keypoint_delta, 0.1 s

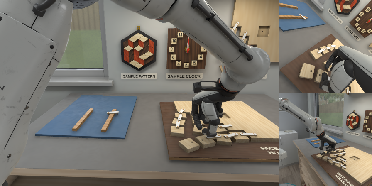R 225 333 539, 4 100 -4, -14 5 99, 7, tips 25 47 155, 25 87 157, 9 62 105, -14 57 94, -30 55 85. Base. Camera 389, 0 32 95, 100 1 0

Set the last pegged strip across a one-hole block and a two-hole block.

R458499527499500497498500506t500500500i500500500m500500500r500500500l501500500 B500500500
